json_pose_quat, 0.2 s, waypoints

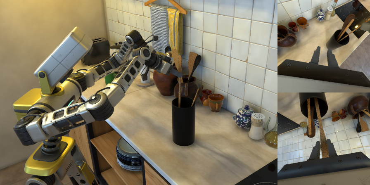R 575 180 366, 65 48 -59, -59 80 1, 23. L 471 318 330, 64 -9 -77, -8 -100 4, 24. Camera 706 -995 863, -24 87 -44, 97 23 -7
{"right": {"position": [0.575, 0.180, 0.366], "rotation": [0.431, -0.277, 0.847, 0.145], "gripper": 0.023}, "left": {"position": [0.471, 0.318, 0.330], "rotation": [0.035, 0.939, -0.032, 0.339], "gripper": 0.024}}

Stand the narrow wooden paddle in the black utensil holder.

{"right": {"position": [0.594, 0.185, 0.276], "rotation": [0.378, -0.268, 0.876, 0.133], "gripper": 0.000}, "left": {"position": [0.472, 0.318, 0.330]}}
